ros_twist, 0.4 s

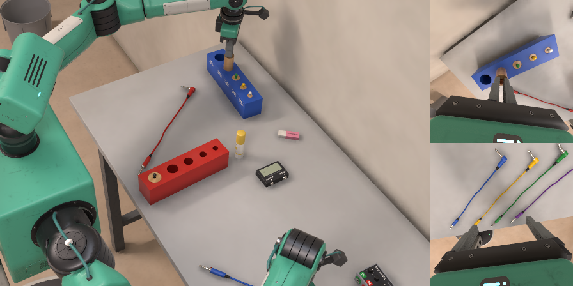R 425 -474 965, 0 0 -100, 0 -100 0, 110. L 763 328 929, -1 0 -100, -65 -76 1, 9. Base. Camera -81 -957 2205, 36 57 -74, 87 -50 4

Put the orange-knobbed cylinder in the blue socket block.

right_twist: {linear: {x: 0.000, y: 0.000, z: 0.000}, angular: {x: 0.00, y: 0.00, z: 0.00}}
right_gripper: {position: 0.110}
left_twist: {linear: {x: 0.000, y: 0.000, z: -0.022}, angular: {x: 0.00, y: 0.00, z: 0.00}}
left_gripper: {position: 0.000}
cmd_vel: {linear: {x: 0.000, y: 0.000}, angular: {z: 0.000}}
